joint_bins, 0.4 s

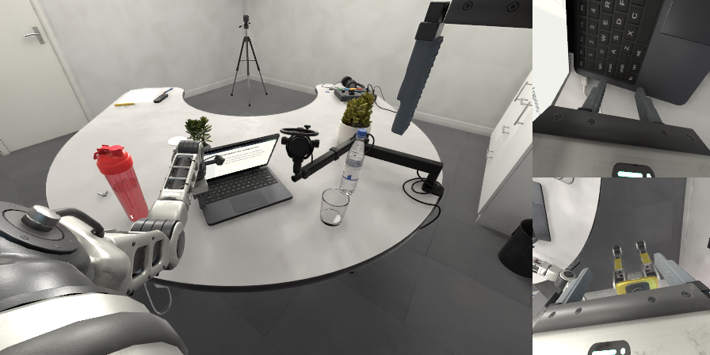R joints 132 9 -91 85 -49 98 -101, 338 25 483, 0 0 -100, 0 -100 0, 110. L joints 29 28 33 57 1 -85 -66, 422 601 31, 10 19 -98, -41 -89 -21, 51. Torso joints 435. Camera 104 51 571, 61 51 -61, 64 -77 0

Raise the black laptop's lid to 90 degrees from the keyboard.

129 132 129 133 128 127 130 255 139 135 124 109 125 143 127 193 128
